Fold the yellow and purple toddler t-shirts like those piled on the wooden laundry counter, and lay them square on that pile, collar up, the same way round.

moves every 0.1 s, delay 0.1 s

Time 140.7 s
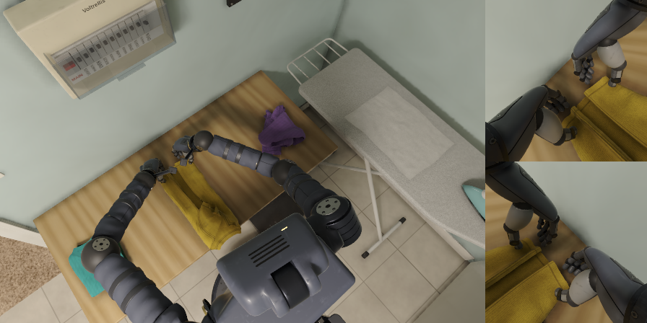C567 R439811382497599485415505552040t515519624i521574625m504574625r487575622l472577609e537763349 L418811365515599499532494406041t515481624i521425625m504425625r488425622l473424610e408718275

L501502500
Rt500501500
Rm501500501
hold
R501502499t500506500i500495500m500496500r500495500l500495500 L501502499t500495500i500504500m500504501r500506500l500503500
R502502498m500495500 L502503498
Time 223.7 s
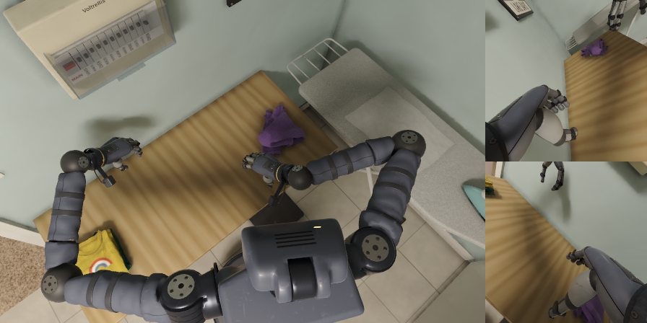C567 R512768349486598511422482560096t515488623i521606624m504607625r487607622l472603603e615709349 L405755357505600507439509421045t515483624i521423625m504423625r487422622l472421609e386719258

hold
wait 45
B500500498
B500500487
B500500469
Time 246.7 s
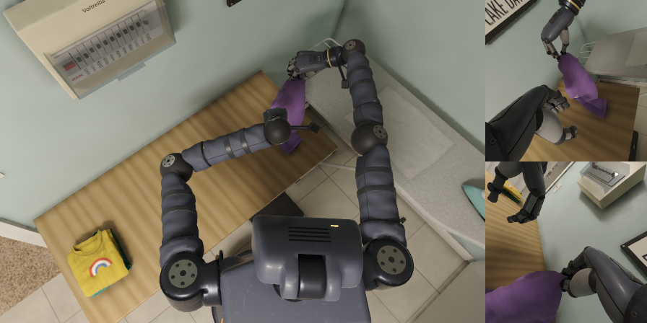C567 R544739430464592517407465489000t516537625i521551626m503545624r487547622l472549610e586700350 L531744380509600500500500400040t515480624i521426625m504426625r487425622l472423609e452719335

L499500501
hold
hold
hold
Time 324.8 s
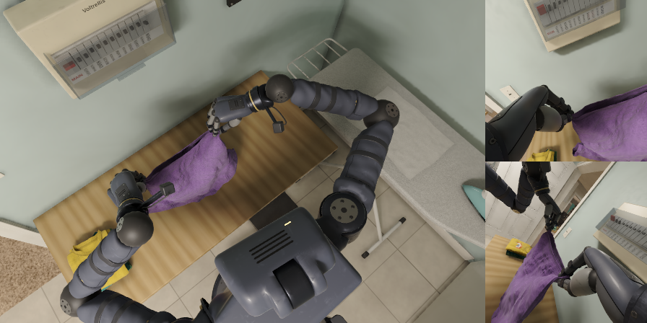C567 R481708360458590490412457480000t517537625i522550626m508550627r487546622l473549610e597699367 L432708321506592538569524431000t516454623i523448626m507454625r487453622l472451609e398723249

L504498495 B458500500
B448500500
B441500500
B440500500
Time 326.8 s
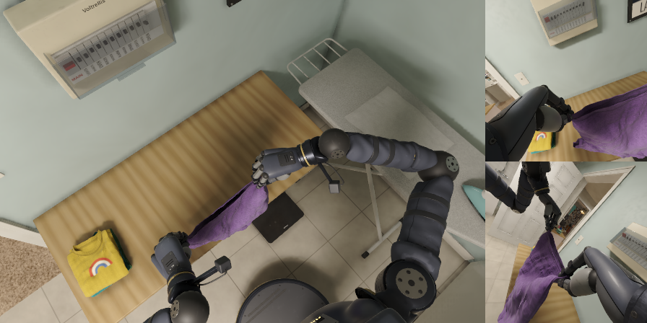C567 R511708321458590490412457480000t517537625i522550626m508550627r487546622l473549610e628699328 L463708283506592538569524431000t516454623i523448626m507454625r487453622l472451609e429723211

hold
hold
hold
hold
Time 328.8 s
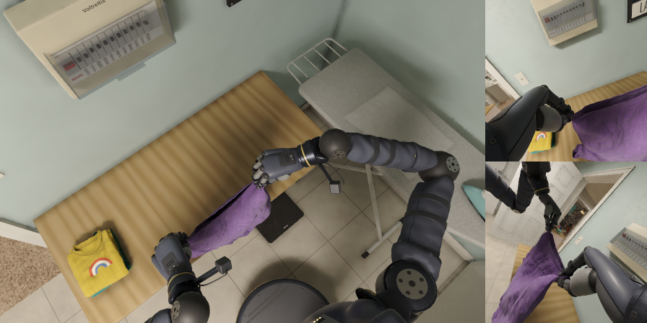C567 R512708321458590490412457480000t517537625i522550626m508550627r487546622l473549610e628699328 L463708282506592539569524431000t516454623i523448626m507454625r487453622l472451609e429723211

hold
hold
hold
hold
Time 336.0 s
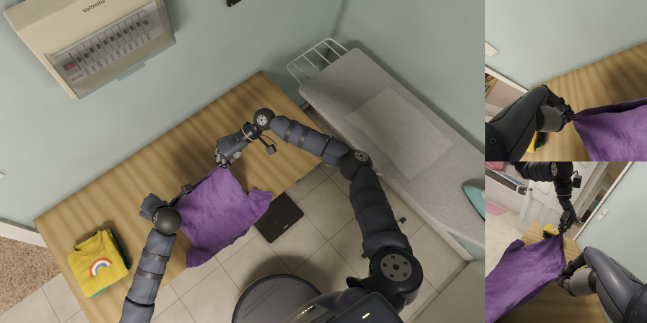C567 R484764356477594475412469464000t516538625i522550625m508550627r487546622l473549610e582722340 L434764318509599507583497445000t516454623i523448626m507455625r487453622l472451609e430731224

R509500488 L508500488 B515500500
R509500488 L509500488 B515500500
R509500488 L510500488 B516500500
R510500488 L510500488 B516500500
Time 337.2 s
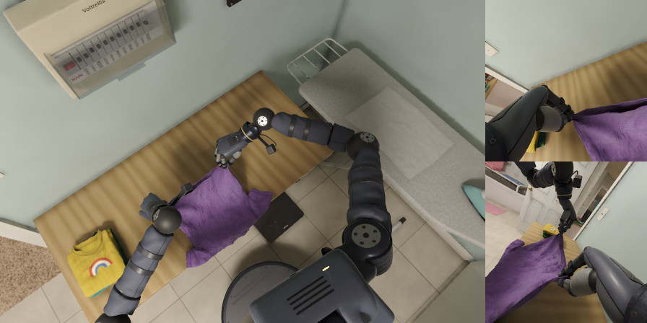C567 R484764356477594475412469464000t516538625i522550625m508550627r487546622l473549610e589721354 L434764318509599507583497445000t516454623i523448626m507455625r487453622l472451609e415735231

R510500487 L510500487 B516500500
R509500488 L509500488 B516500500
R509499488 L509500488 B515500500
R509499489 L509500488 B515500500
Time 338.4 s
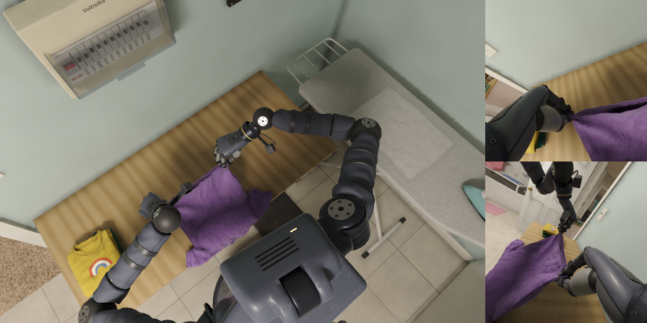C567 R484764357477594475412469464000t516538625i522550625m508550627r487546622l473549610e592719365 L434764319509599507583496445000t516454623i523448626m507455625r487453622l472451609e404738239

R504499495 L504500495 B507500500
R503500496 L503500497 B505500500
R503500497 L502500497 B503500500
L502499497 B502500500
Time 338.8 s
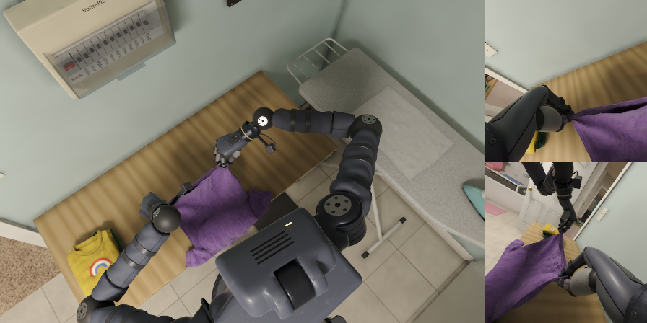C567 R484764357477594475412469464000t516538625i522550625m508550627r487546622l473549610e592717367 L434764319509599506583496445000t516454623i523448626m507455625r487453622l472451609e403738240

R501500498
hold
hold
R500500500
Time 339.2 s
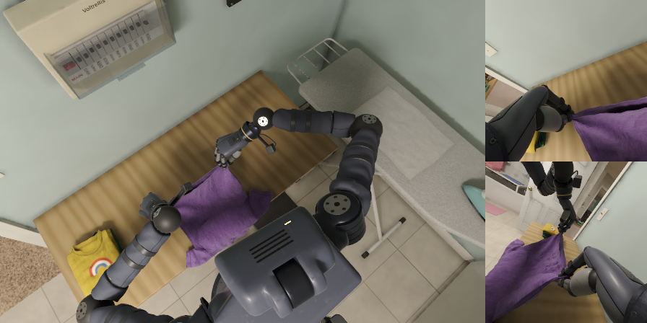C567 R484764357477594475412469464000t516538625i522550625m508550627r487546622l473549610e592717367 L434764318509599506583496445000t516454623i523448626m507455625r487453622l472451609e402739241

hold
hold
R493512508 L493512509499499499500
R486525517501499500500 L486525518497498498500
R482530521 L482530522496498498500
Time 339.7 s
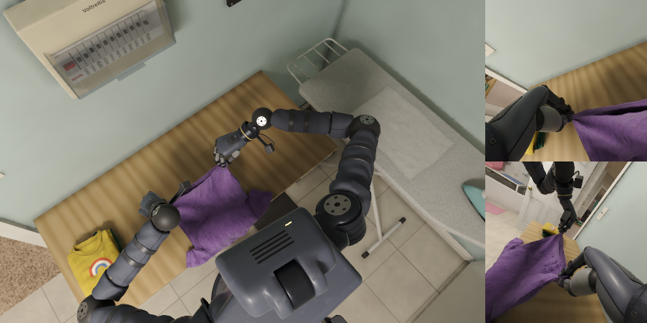C567 R482768359477594475412469464000t516538625i522550625m508550627r487546622l473549610e591719367 L432767321510599505584495446000t516454623i523448626m507455625r487453622l472451609e403739241

R483528521502499500500 L482529522497498498500
R485527519502499500500 L484527519497497498500
R485525517502499500500 L485526518497497498500
R485524517502499500500 L485525518498498499500
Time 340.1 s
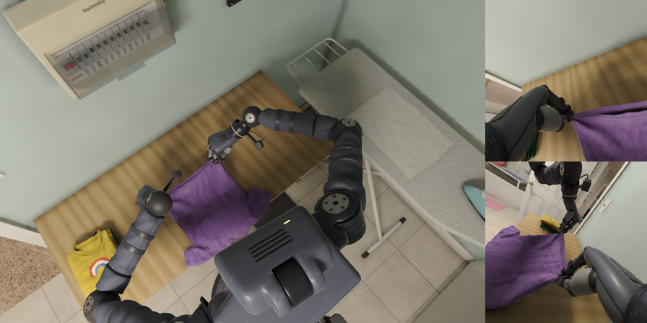C567 R475780367478595477413470461000t516538625i522550625m508550627r487546622l473549610e580726368 L425780330513599500585489449000t516454623i523448626m507455625r487453622l472451609e405741244

R486524518 L485524519498498499500e505501512
R486523517501499499500 L485523518497498498500
R486522517e473508500 L485521518497498498500
R487520517501499500500e474507499 L486521516497498498500
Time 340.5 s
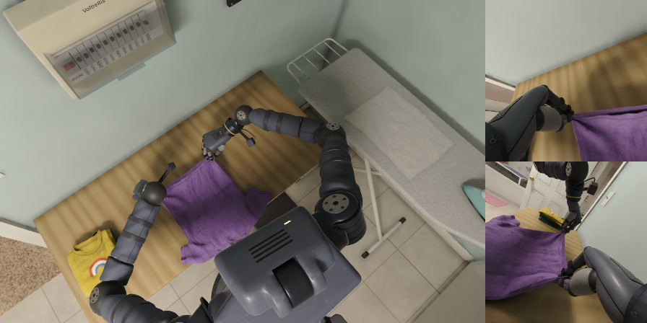C567 R469790375479595477413471459000t516538625i522550625m508550627r487546622l473549610e569732367 L418790338516599496586484452000t516454623i523448626m507455625r487453622l472451609e408742249

R488520516501499500500e472508498 L487520516498499498500
R488519515 L487519516498499498500
R488518515501499499500 L487518515497498498500
R488517515 L487517514497498498500
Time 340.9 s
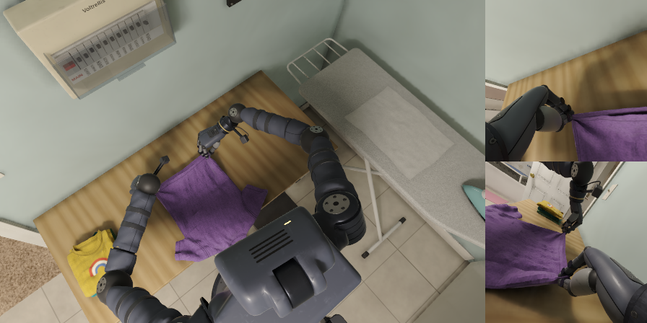C567 R463799382479595478414471458000t516538625i522550625m508550627r487546622l473549610e557736366 L413799344519598492587479455000t516454623i523448626m507455625r487453622l472451609e411743256

R490516513 L488516513498499498500
R494510508 L493509508499499499500
R498503503 L498502503
R501499500501499500500
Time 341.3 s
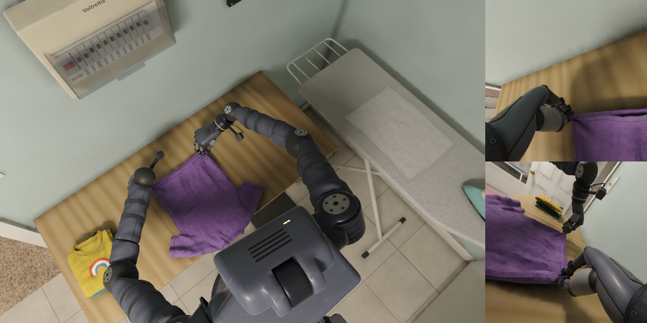C567 R459805386480595478414472457000t516538625i522550625m508550627r487546622l473549610e545738364 L409805349522597489587475457000t516454623i523448626m507455625r487453622l472451609e415743262

hold
R500500500
hold
hold
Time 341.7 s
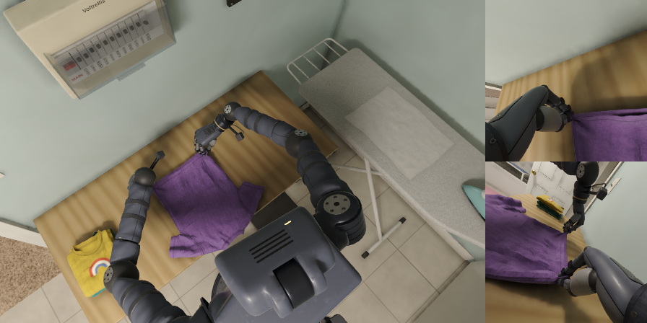C567 R460804386480596479414473456000t516538625i522550625m508550627r487546622l473549610e545737364 L409804349522597490587476457000t516454623i523448626m507455625r487453622l472451609e415743262

hold
hold
hold
R499503503501499499500 L498504503
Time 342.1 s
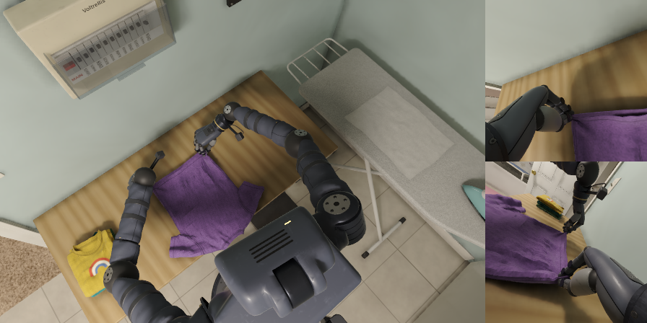C567 R460804386480596479414473456000t516538625i522550625m508550627r487546622l473549610e545737364 L409804349522597490587476457000t516454623i523448626m507455625r487453622l472451609e415743262

R498507505503498497500 L497507506
R496508506504498497500 L497508507
R496508506505498497500 L497507506
R497508506505497497500 L497507506
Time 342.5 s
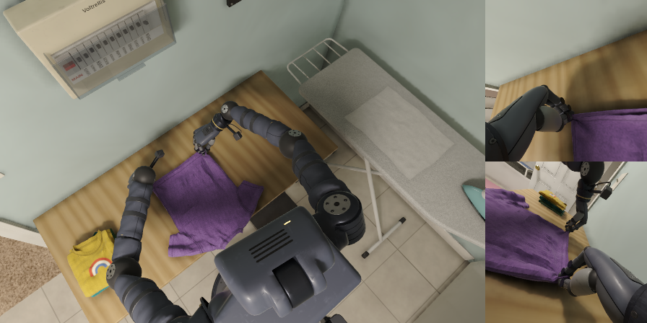C567 R459807389484597482415477453000t516538625i522550625m508550627r487546622l473549610e540737363 L408807351522597490587476457000t516454623i523448626m507455625r487453622l472451609e416743264

R498506506504497497500 L496507506
R498504503
R499502501501500499500 L499501501
hold
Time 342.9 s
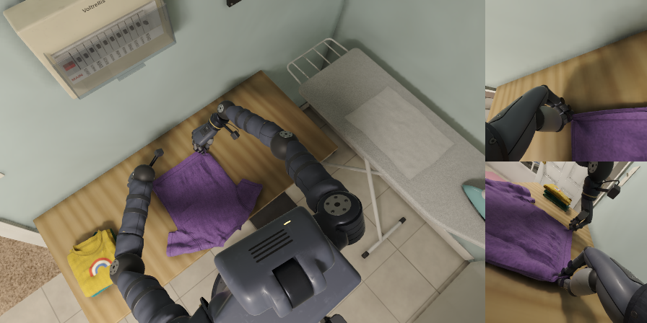C567 R458810391488598486415482450000t516538625i522550626m508550627r487546622l473549610e533736362 L407809353522597489587476457000t516454623i523448626m507455625r487453622l472451609e418743267

hold
hold
hold
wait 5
Lt504471484
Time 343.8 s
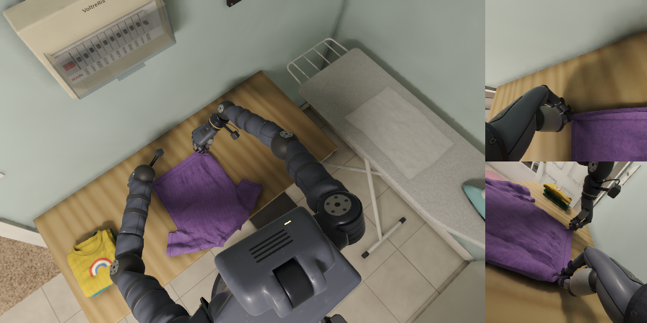C567 R458810391488598487415483450000t516538625i522550626m508550627r487546622l473549610e533736362 L407809353522597490587476457000t516454623i523448626m507455625r487453622l472451609e418743267

L499500500t502482490i497512494m498502497r500494501l499494501
L498500501t500505499i499496499m498486501r499484501l497484501
L498499501t501519501i499479500m500472502r499472502l499475500
L498497501t500528502i499480500m499474501r500481500l501479499
L497496502t500529502i498481499r502491498l502487499
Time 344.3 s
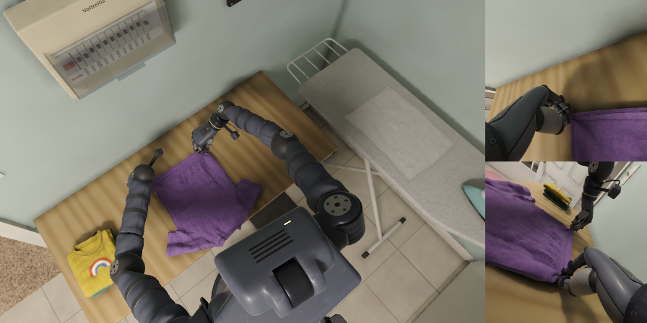C567 R458810391488598487415483450000t516538625i522550626m508550627r487546622l473549610e533736362 L406809353522597490587476457001t515458622i523442626m505443626r486438623l470436611e418743267

L496495502t499514500i498492499m499493499r501495498l502494499
L497493502t500504500i499497500
L496490502t500499500r500496500
L497486501500501500500
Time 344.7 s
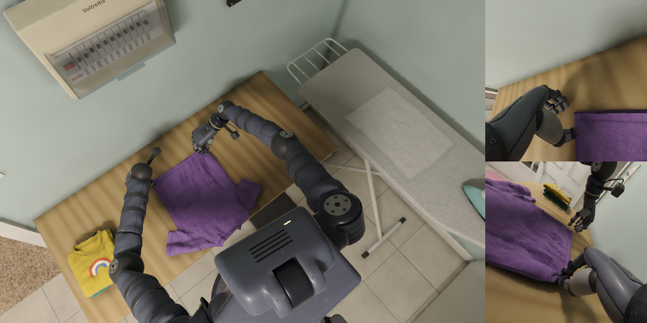C567 R458810391488598487415483450000t516538625i522550626m508550627r487546622l473549610e533736362 L405807354522597490587476457043t515483624i521424625m504425625r487425622l473423609e418741268

L505478497501507502500
L513471492502513504500e482494482
L518473489503515504500
L520479489502515503500
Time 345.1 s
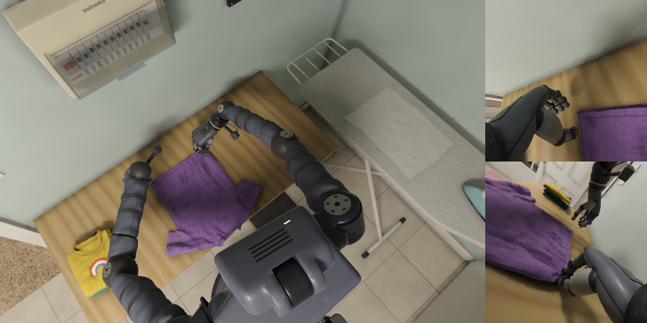C567 R458810391488598487415483450000t516538625i522550626m508550627r487546622l473549610e533736362 L406798353518598489583479448043t515482624i521424626m504425625r488424622l473422609e413739264

L523486490501516502500
L524489492501517501500
L526491493502517500500
L528491492502516500500
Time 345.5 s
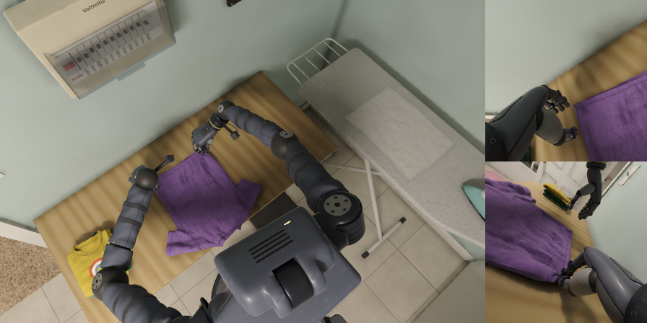C567 R458810391488598487415483450000t516538625i522550626m508550627r487546622l473549610e533736362 L416791349511599489569484430043t515482624i521424626m504425625r488424622l473422609e409739257

L530492493501516501500
L531492495501516501500
L533493496502516500500e498498499
L534495496502516500500
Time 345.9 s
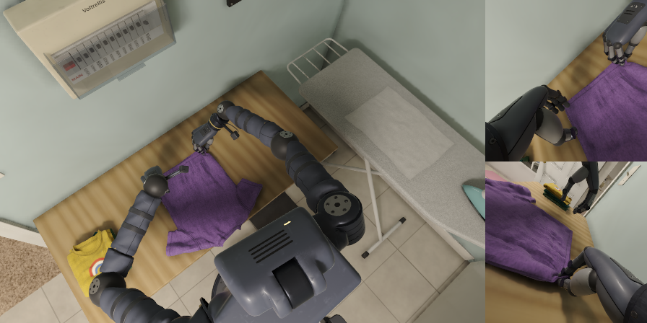C567 R458810391488598487415483450000t516538625i522550626m508550627r487546622l473549610e533736362 L428787346507599489550487415043t515482624i521424626m504425625r488424622l473422609e408739255

L534496496501516501500
L536496497501516501500
L536497498502516500500
L536498499501517500500
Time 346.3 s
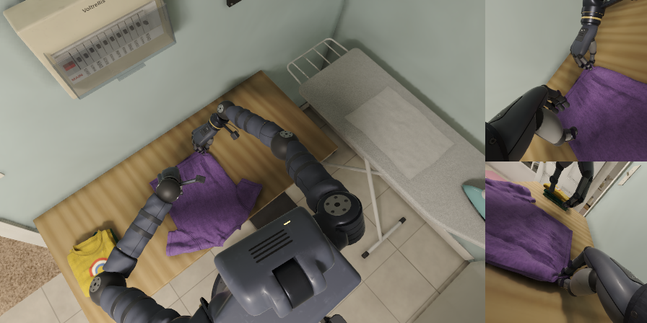C567 R458810391488598487415483450000t516538625i522550626m508550627r487546622l473549610e533736362 L443785345503599490528490405043t515482624i521424626m504425625r488424622l473422609e408739255

L536500500501517500500
L537500501501516500500
L538503501501516500500
L539504503501516500500e511501516
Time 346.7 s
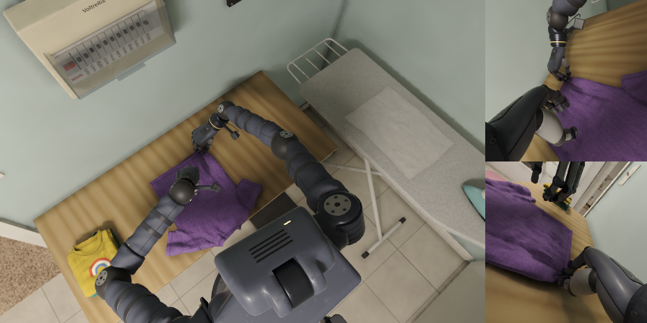C567 R458810391488598487415483450000t516538625i522550626m508550627r487546622l473549610e533736362 L459785345500600491504491400043t515482624i521424626m504425625r488424622l473422609e411741259

L541505505501516499500e513500518
L542506507501516499500
L544508507501516500500
L545509508501516500500
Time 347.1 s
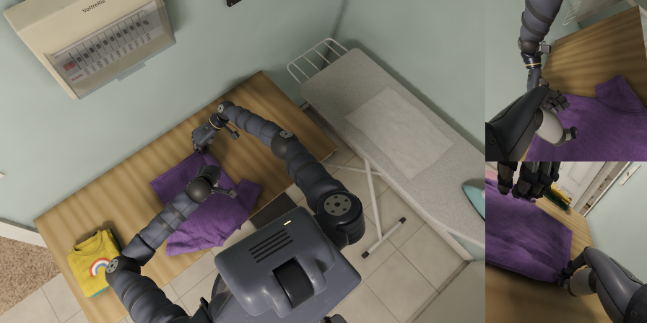C567 R458810391488598487415483450000t516538625i522550626m508550627r487546622l473549610e533735362 L476787347499600493479493402043t515482624i521424626m504425625r488424622l473422609e417741267

L545510509501516499500
L545511509501516499500
L544512510501515500500
L541511510501513500500
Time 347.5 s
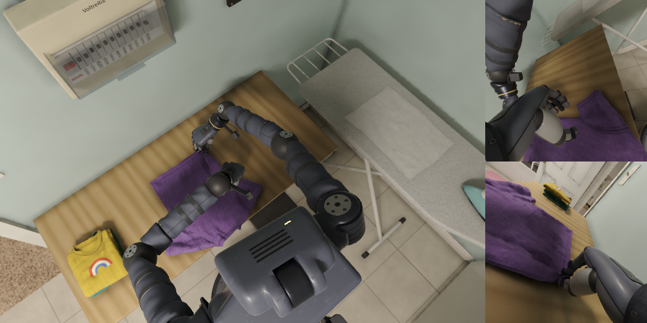C567 R458810391488598487415483450000t516538625i522550626m508550627r487546622l473549610e533736362 L496792351498600494456494410043t515482624i521424626m504425625r488424622l473422609e428743276

L526507506501508500500
L509502502
hold
L498499500500500499500
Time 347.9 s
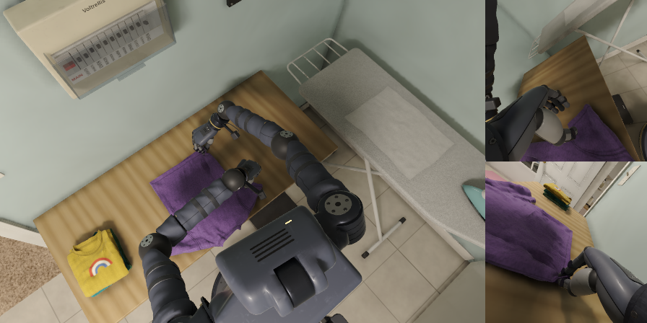C567 R458810391488598487415483450000t516538625i522550626m508550627r487546622l473549610e533736362 L507795354496600496445494417043t515482624i521424626m504425625r488424622l473422609e436744282

hold
L500500500
hold
hold
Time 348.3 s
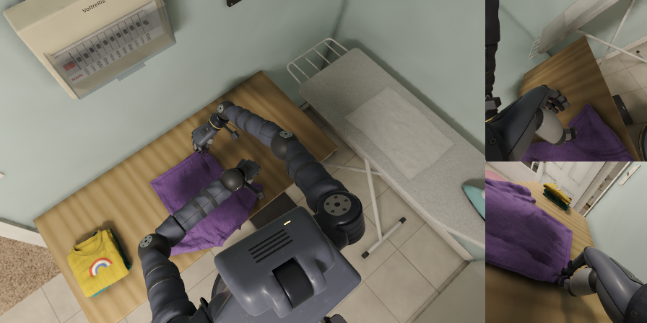C567 R458810391488598487415483450000t516538625i522550626m508550627r487546622l473549610e533736362 L507795354497600496445495417043t515482624i521424626m504425625r488424622l473422609e436744281

hold
L500500499
hold
hold
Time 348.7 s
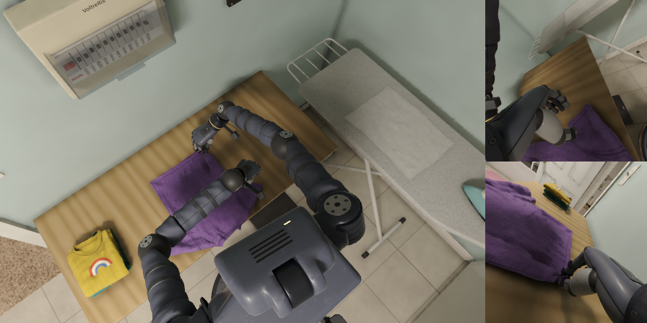C567 R458810391488598487415483450000t516538625i522550626m508550627r487546622l473549610e533736362 L507795353497600496445495417043t515482624i521424626m504425625r488424622l473422609e436744281

hold
L504507501500499500500
L509514503500497500500
L511518504500497500500e513506503
L509519504500497500500e512505502
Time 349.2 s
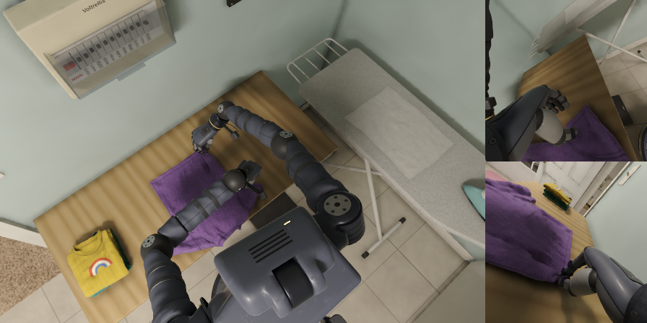C567 R458810391488598487415483450000t516538625i522550626m508550627r487546622l473549610e533736362 L509798354497600495447495415043t515482624i521424626m504425625r488424622l473422609e438745281

L506519503500497500500
L505519502501497500500
L504520502
L502520502
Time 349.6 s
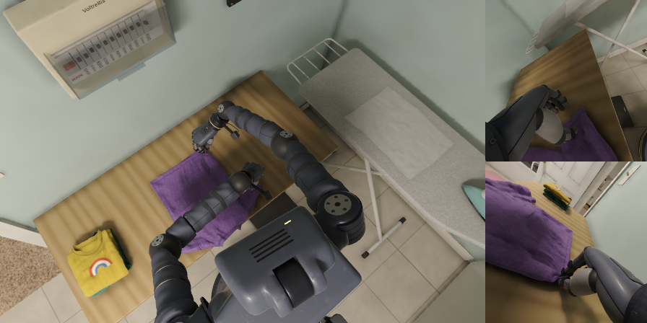C567 R458810391488598487415483450000t516538625i522550626m508550627r487546622l473549610e533736362 L512806356497600495451495413043t515482624i521424626m504425625r488424622l473422609e443748282

L501513501
L501504500500500500500
hold
hold
L499501498t500495500i500505500m500505500r500505500l500505500
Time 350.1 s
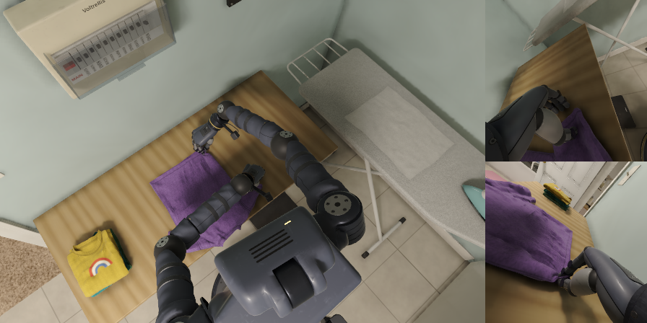C567 R458810391488598487415483450000t516538625i522550626m508550627r487546622l473549610e533736362 L513812356497600496451495413042t515482624i521425625m504425625r488424622l473422609e446750281

L498501497
L498502496t500495500m500505500r500505500l500505500
L498502496t500496500i500505500m500505500r500505500l500505500
L497502496t500496500i500505500m500505500r500505500l500505500
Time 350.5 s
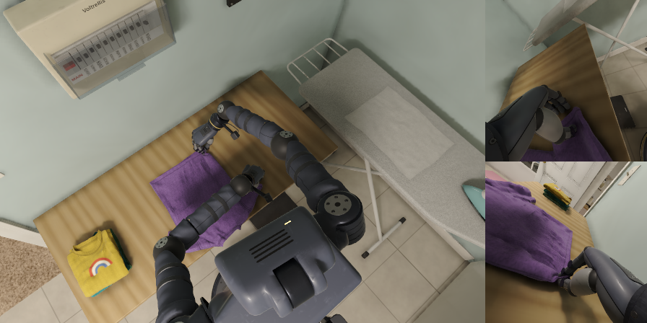C567 R458810391488598487415483450000t516538625i522550626m508550627r487546622l473549610e533736362 L512812355498600496451495413034t515477624i521429625m504429625r488429622l473427609e445750280

L497502496t500496500i500506500m500505500r500505500l500505500
L497502496t500496500i500506500m500505500r500505500l500505500
L497502495t500496500i500506500m500505500r500505500l500505500
L496502495t500496500i500506500m500505500r500505500l500505500
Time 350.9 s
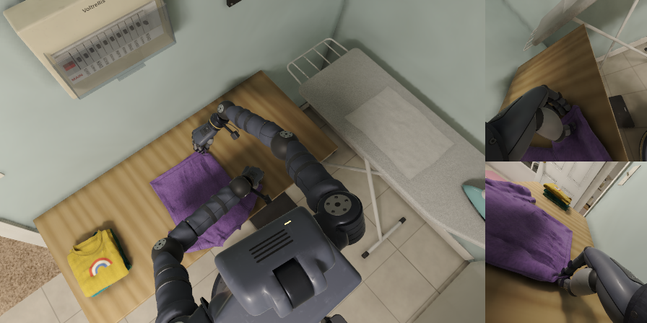C567 R458810391488598487415483450000t516538625i522550626m508550627r487546622l473549610e533736362 L512812354498600496451495413023t515473624i521434626m504435625r488435622l473433609e444751279

L497502496t500496500i500507500m500505500r500505500l500505500
L497502496t499496500i500507499m500505500r500505500l500505500
L497502496t499496500i500507499m500505500r500505500l500505500
Lt500496500i500507500m500505500r500505500l500505500
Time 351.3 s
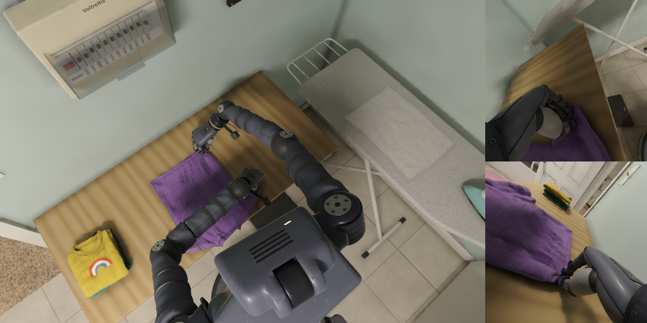C567 R458810391488598487415483450000t516538625i522550626m508550627r487546622l473549610e533736362 L511812352498600496451495413012t515468624i521441626m504442625r488441622l473439609e442751278

Lt500496500m500506500r500505500l500505500
Lt500495500i500506500m500506500r500505500l500505500
Lt500495500i500508498m500506500r500505500l500505500
Lt500495500m500506499r500505500l500505500
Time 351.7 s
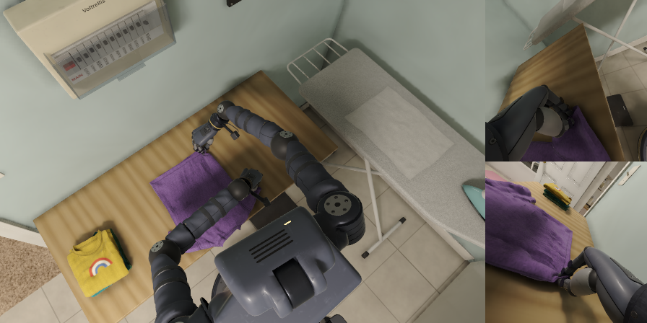C567 R458810391488598487415483450000t516538625i522550626m508550627r487546622l473549610e533736362 L511812352498600496451495413002t515464625i521446626m504448626r488448622l472446609e442751278

Lr500504500
Lt501485495i499509497m500505497
Lt503472488i498516493m501508495
R500499500 L499501500t504463482i497522490m501511494
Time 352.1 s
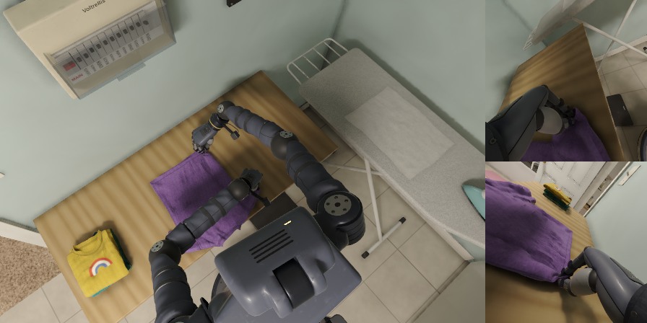C567 R458810391488598487415483450000t516538625i522550626m508550627r487546622l473549610e533736362 L511812352497600496451495413000t515463625i521449626m504451626r488453622l472450609e442751278

R499497500501500498500 L498494499501501499500t504464482
R499494499503499497500 L497486498503503497500i494519491
R498492499503499496500 L495481497504504496500i496520490m502511494
R498492498503500496500 L494481495504504497500
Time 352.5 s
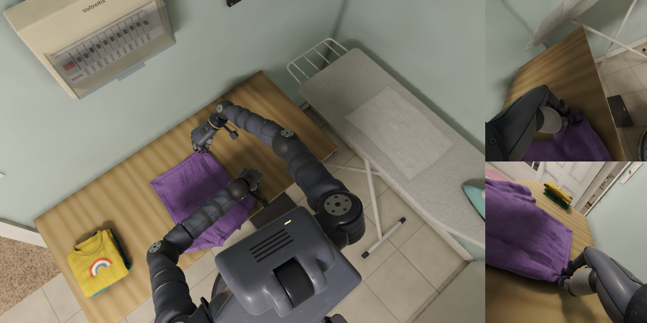C567 R458808391490599488415486449000t516538625i522550626m508550627r487546622l473549610e535735363 L510809351499600497449497414000t514459624i523451625m502452626r488453622l472451609e440751277

R496493497503500496500 L492481493504504497500e481493494
R497494497503500496500 L491482492503503497500
R495493496503500496500 L489484491503503497500
R495494496503499496500 L487484490504504496500
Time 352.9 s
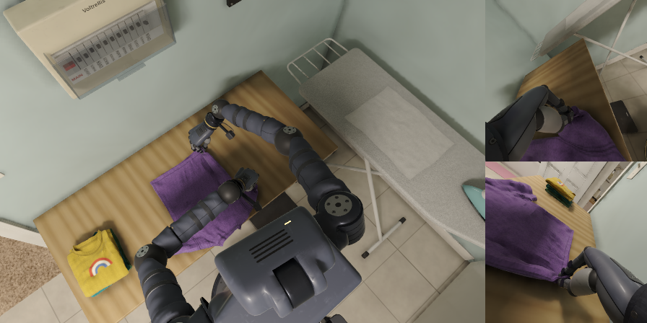C567 R457806390496600493415493448000t516538625i522550626m508550627r487546622l473549610e536732365 L507801349504600503445505417000t517455623i522449626m508450627r488453622l472451609e432748274

R494494496503499497500 L485485489504504496500
R494495495503500496500 L484487488503504497500
R494495495503500496500 L484489487503503497500
R493496495503499496500 L483490486503503497500
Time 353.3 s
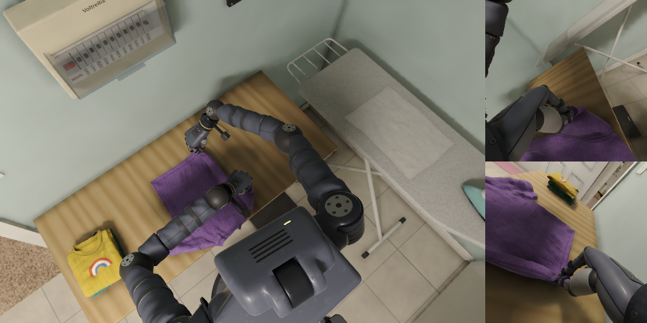C567 R455803388502600497415501448000t516539625i522550626m508550627r487546622l473549610e536730366 L501794344509599508440512421000t517455623i522449626m508450627r488453622l472451609e422746268

R493497495503499496500 L482492485503504497500
R493497495503500496500e493492501 L481493485503504497500
R493498495503500496500 L480495485504504497500
R493499494503500496500 L481497485504504496500
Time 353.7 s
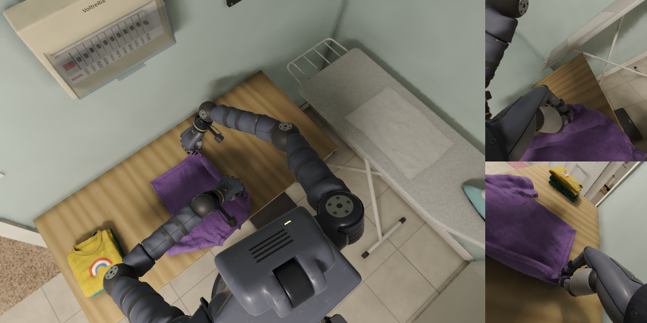C567 R452802386508600502415508447000t516539625i522550626m508550627r487546622l473549610e533727366 L493791338514598513437519425000t517455623i522449626m508450627r488453622l472451609e413743259

R493500494503500496500 L481500485503503496500
R493500495503499496500 L481502485503503497500
R493501495503499496500 L482503485503504497500
R493502495503500497500 L482505486503504497500e484483486
